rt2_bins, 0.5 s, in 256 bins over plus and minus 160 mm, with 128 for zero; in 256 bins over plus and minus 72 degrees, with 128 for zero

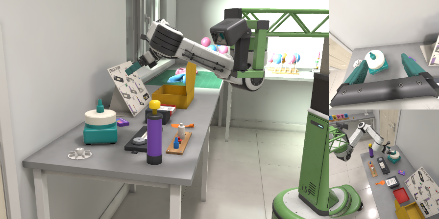R 753 -291 311, 77 -24 -59, -29 -96 0, 94. Base. Camera 896 1247 537, -18 -95 -26, -98 19 1

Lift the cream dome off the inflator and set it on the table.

0 128 128 128 128 128 128 0 174 96 139
